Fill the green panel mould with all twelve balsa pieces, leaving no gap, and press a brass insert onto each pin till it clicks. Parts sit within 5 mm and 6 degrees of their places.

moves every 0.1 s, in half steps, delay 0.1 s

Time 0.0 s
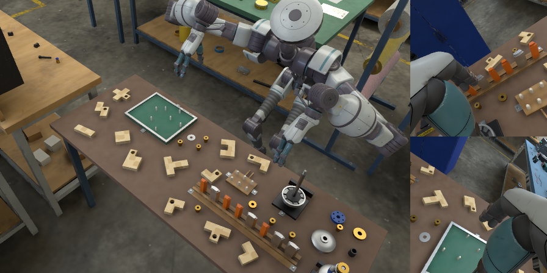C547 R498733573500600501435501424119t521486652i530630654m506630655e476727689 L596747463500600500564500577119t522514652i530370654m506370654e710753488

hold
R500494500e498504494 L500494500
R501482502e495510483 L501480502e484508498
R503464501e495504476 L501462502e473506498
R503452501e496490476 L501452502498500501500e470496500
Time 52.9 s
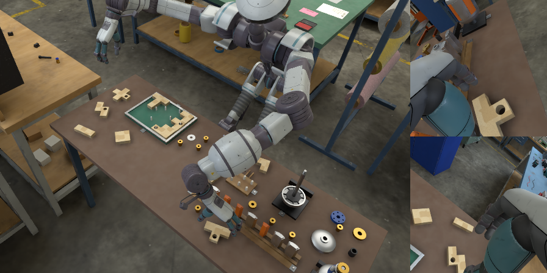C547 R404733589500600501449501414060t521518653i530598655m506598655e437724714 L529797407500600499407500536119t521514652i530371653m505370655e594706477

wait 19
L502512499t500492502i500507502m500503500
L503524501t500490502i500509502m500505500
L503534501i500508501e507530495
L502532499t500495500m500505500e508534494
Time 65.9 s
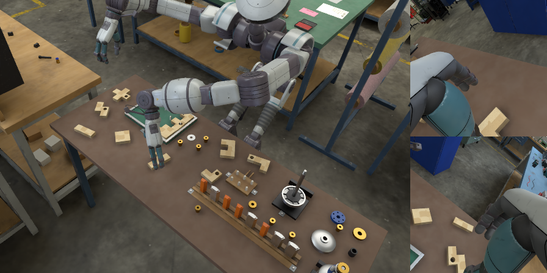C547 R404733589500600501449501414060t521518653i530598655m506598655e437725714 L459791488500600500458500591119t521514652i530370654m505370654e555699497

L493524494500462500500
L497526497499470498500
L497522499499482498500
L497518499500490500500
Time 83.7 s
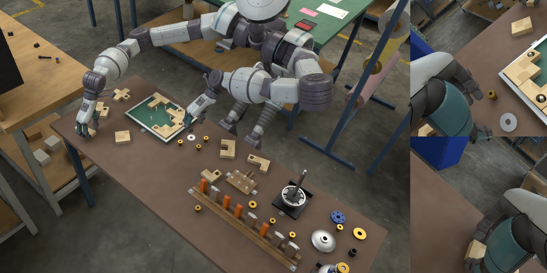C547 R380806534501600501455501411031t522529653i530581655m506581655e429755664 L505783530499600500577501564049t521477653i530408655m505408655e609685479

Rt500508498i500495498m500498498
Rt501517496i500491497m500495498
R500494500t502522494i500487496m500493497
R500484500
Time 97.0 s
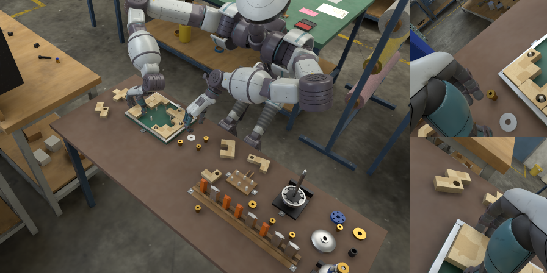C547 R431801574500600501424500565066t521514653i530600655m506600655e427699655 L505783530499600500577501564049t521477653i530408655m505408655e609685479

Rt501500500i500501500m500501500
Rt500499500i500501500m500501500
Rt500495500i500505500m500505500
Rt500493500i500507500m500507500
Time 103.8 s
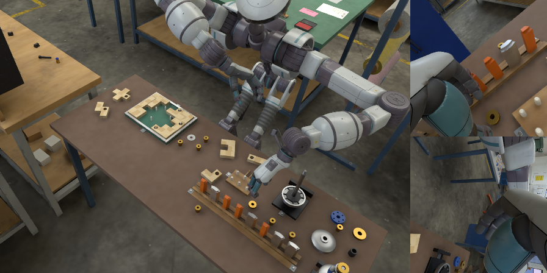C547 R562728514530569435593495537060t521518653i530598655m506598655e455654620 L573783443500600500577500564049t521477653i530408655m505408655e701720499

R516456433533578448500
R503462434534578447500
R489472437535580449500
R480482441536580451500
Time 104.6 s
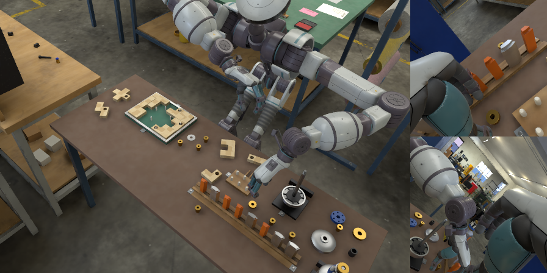C547 R557720492517586452549450429060t521518653i530598655m506598655e461649617 L573783443500600500577500564049t521477653i530408655m505408655e701720499

R456520488529572466500
R459524500527568472500
R459528510527564476500e513492488
R458532519527562480500e513492488
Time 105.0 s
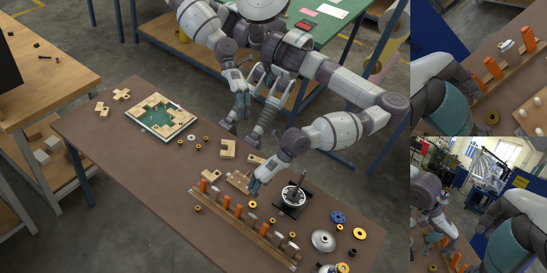C547 R548725492515591462500462408060t521518653i530598655m506598655e463648615 L573783443500600500577500564049t521477653i530408655m505408655e701719499

R459534527526560485500e514492488
R461534536526558489500e517490489
R464532543525556492500e518488491
R465530547526552494500e518488491
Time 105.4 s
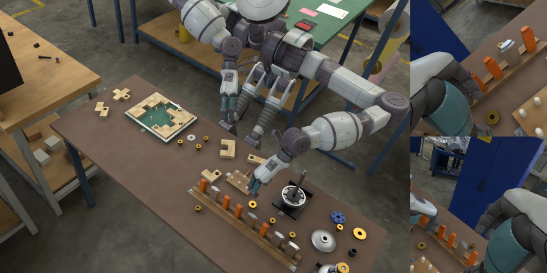C547 R540732499512596473460480411060t521518653i530598655m506598655e465647613 L573783443500600500577500564049t521477653i530408655m505408655e701719499

R469528552524548495500e515492489
R472524553521544498500e514490492
R475522554520540501500e515492489
R478520552520536502500e515492489
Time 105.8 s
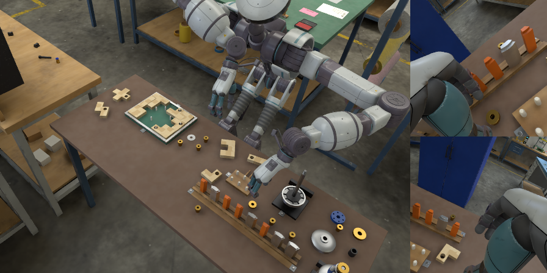C547 R534737510508598484434494425060t521517653i530598655m506598655e467646612 L573783443500600500577500564049t521477653i530408655m505408655e701719499

R481516549519532503500e513494490
R482512546517530504500e511494491
R485508543515526505500e510496492
R487506538512522504500e508496494
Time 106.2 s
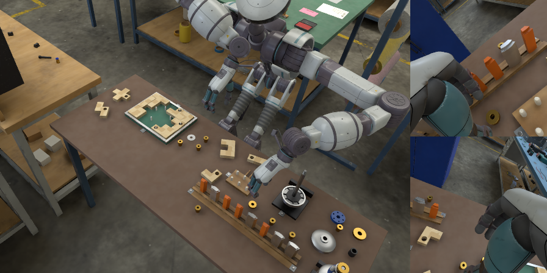C547 R530740519504600494420500441060t521518653i530598655m506598655e468645611 L573783443500600500577500564049t521477653i530408655m505408655e701719499

R491506532510518504500e508496494
R494502526509514505500e507496495
R495502519508510503500
R496502512505506502500
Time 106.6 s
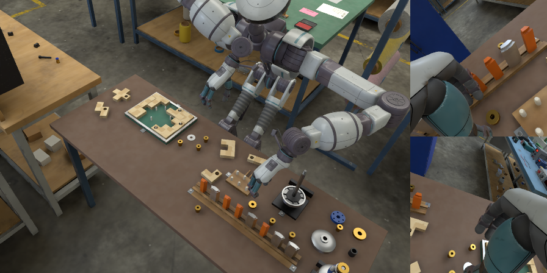C547 R528741525502600499414501449060t521518653i530598655m506598655e469644610 L573783443500600500577500564049t521477653i530408655m505408655e701720499

hold
R499500503
hold
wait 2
R507504497500498500500e495512489
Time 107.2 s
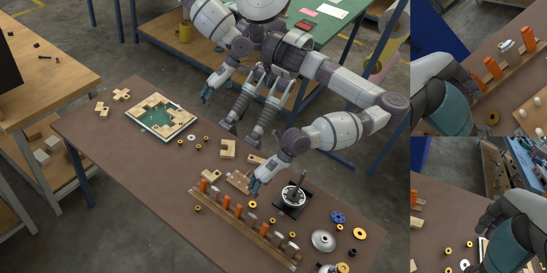C547 R528741526501600500413501450060t521518653i530598655m506598655e470644610 L573783443500600500577500564049t521477653i530408655m505408655e701720499

R518510491500494500500e490526476
R534522482500488500500e479550455
R548530476500482500500e476576432
R566544466500476500500e476604410
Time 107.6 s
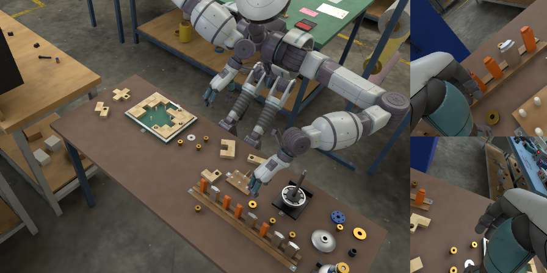C547 R534744523501600500417501444060t521518653i530598655m506598655e466653602 L573783443500600499577500564049t521477653i530408655m505408655e701719499

R579554461500470500500e486624398
R588562457502468499500e508602404
R590564456499468498500e531566418
R588566457499468498500e544546428
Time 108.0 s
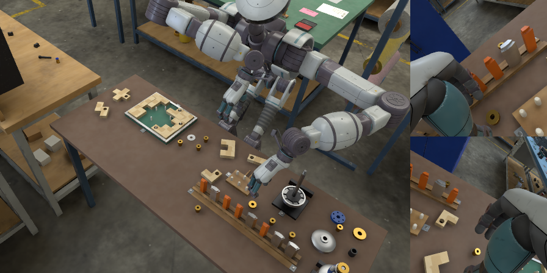C547 R550756515501600501431502428060t521518653i530598655m506598655e468672583 L573783443500600500577500564049t521477653i530408655m505408655e701719499

R585572461499468498500e546542433
R582578462499470498500
R575582463497472499500
R570588465497474499500e531584440
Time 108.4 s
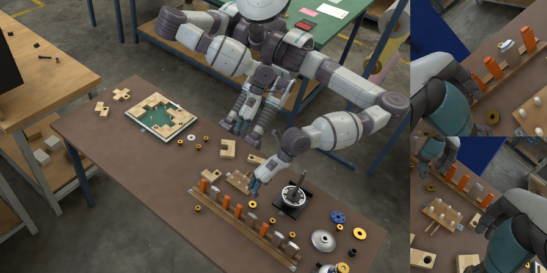C547 R567770508501600502447502415060t521518653i530598655m506598655e477681570 L573783443500600500577500564049t521477653i530408655m505408655e701719499

R563592470499476498500e520624442
R551592477499480498500e502654452
R538588482499486498500e497656467
R523574488497492499500e497632482 Le500496500
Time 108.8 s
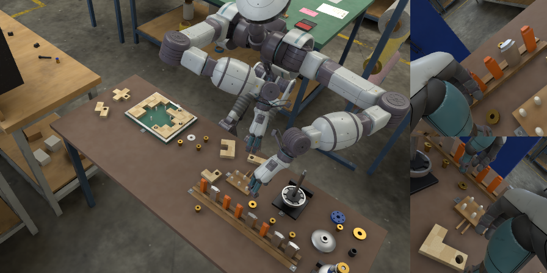C547 R578788502501600502459502409060t521518653i530598655m506598655e480708560 L573783443500600499577500564049t521477653i530408655m505408655e701720499

R513562495e499608492
R506540498498498501500e497576499
R503532501500498500500e496558502
Re496530502
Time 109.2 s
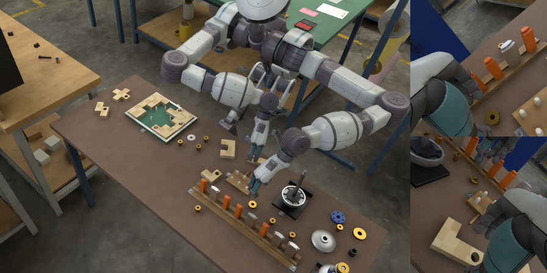C547 R580797502501600501461502408060t521518653i530598655m506598655e479725559 L573783443500600500577500564049t521477653i530408655m505408655e701719499

R500502500
hold
hold
R500500500
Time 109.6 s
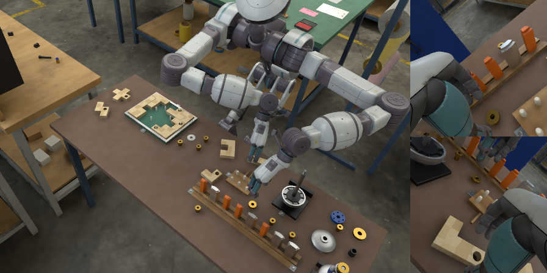C547 R580797502501600501461501408060t521518653i530598655m506598655e479727559 L573783443500600500577500564049t521477653i530408655m505408655e701720499

R500506500t500503500i500497500m500496500
R500518500t500504500i500495500m500494500e499528503
R500528500t500504500i500495500e498552505
R500532500t500504500i500495500m500494500e497570508
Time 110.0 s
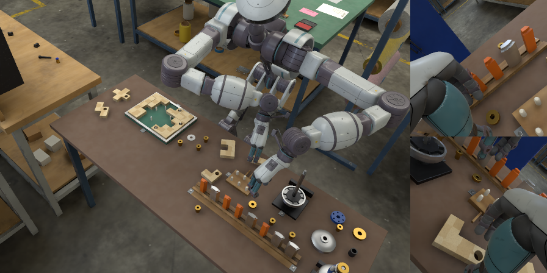C547 R580800502501600501461502408052t522521653i530594655m506593655e479731560 L573783443500600500577500564049t521477653i530408655m505408655e701719499

R500528500t500504500i500495500m500494500e497570510
R500522500t500504500i500495500m500494500e499558509
R500512500t500504500i500495500m500494500e500536506
Rt500504500i500495500m500494500
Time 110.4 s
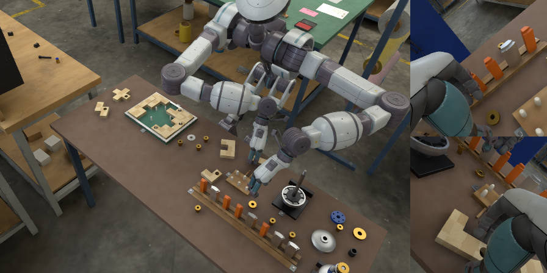C547 R580805502501600501461502408041t522525653i530588655m506586655e479743561 L573783443500600500577500564049t521477653i530408655m505408655e701719499

R500500500t500504500i500495500m500494500
Rt499504500i500495500m500494500
Rt499505500i500495500m500494500
Rt499500500i500495500m500499500
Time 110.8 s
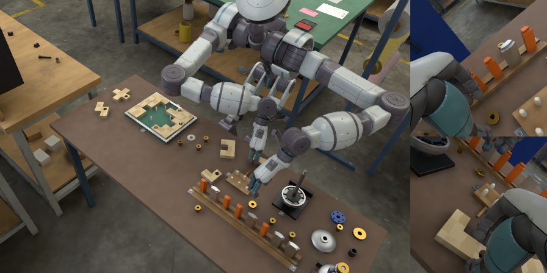C547 R580805502501600501461501408031t521529654i530582655m506579655e479743561 L573783443500600500577500564049t521477653i530408655m505408655e701719499

Rt500505499i500498499m500498499
Rt501514497i500494498m500495498
Rt502522495i500489497m500492497
Rt502523494i500487496
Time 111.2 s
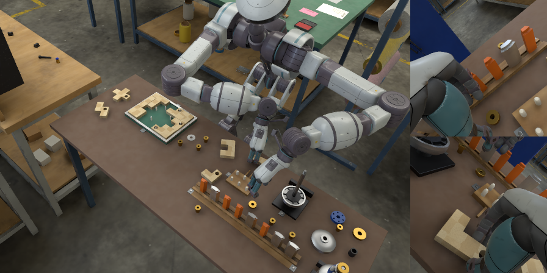C547 R580805502501600501461501408029t522531653i530580654m505579655e479743561 L573783443500600500577500564049t521477653i530408655m505408655e701719499

R500490500t502523494i500486496m501490497e501508502
R500476500t502523494e499510503
R493456503500498500500m501490496
R479440511500494500500
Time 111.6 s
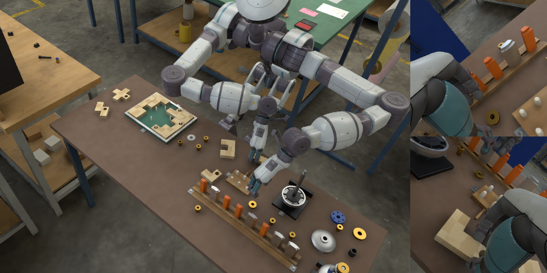C547 R579801502501600501462502408028t522531653i530580654m506578655e478744562 L573783443500600500577500564049t521477653i530408655m505408655e701719499

R450432525500484500500
R421436539500476500500e406454567
R395446550500470500500
R382454555500466500500e375484623
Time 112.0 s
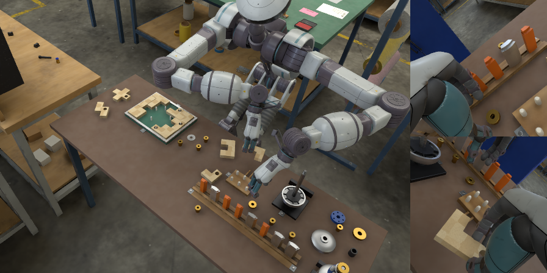C547 R566788508501600500475501403028t522531653i530580654m506578655e462736574 L573783443500600500577500564049t521477653i530408655m505408655e701719499

R375468560502462499500e372500648
R374474561502460499500e380492662
R372480561502462499500e393482671
R372484561502462499500e407480679
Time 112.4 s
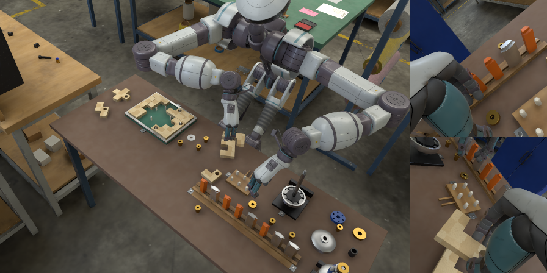C547 R541782520500600500502500400028t522531653i530579654m506578655e439734604 L573783443500600500577500564049t521477653i530408655m505408655e701719499

R370490562502462499500e423486685
R370492562502460499500e440490685
R370496562502460499500e459488675
R372500561501462497500e473488667
